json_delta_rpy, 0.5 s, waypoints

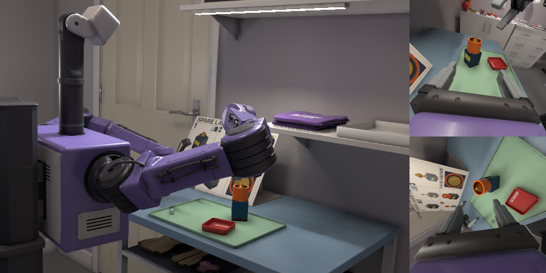R 511 -127 191, 45 47 -76, -45 -62 -65, 68. L 534 50 98, 11 -96 -25, -99 -12 2, 94. Base. Camera -434 -1113 499, 63 76 -16, 77 -63 5

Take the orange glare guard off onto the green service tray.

{"right": {"position": {"x": 45.8, "y": 23.8, "z": -27.5}, "rotation": {"roll": -42.5, "pitch": -8.4, "yaw": 50.0}}, "left": {"position": {"x": 26.3, "y": -68.4, "z": -21.1}, "rotation": {"roll": -2.4, "pitch": -1.2, "yaw": -2.4}}}
